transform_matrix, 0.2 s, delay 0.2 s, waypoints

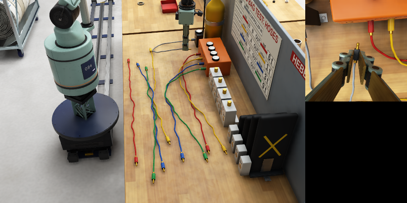R 679 263 876, -1 -2 -100, 38 -92 2, 13. Base. Camera 1419 -1261 1895, -41 64 -65, 86 51 -4
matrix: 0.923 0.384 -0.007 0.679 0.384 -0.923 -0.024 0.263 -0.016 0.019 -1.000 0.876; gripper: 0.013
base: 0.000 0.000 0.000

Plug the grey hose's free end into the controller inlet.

matrix: 0.861 0.509 -0.001 0.696 0.509 -0.861 -0.005 0.287 -0.003 0.004 -1.000 0.867; gripper: 0.000
